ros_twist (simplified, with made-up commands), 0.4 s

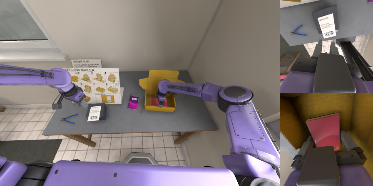R 557 -146 30, 0 0 -100, 100 -3 0, 94. L 397 350 221, 0 0 -100, -29 -96 0, 29. Base. Camera 126 3 695, 62 2 -79, 4 -100 0

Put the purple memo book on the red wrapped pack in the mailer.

right_twist: {linear: {x: -0.015, y: 0.071, z: 0.178}, angular: {x: 0.00, y: 0.00, z: -0.28}}
right_gripper: {position: 0.094}
left_twist: {linear: {x: 0.000, y: 0.000, z: 0.000}, angular: {x: 0.00, y: 0.00, z: 0.00}}
left_gripper: {position: 0.029}
cmd_vel: {linear: {x: 0.000, y: 0.000}, angular: {z: 0.000}}
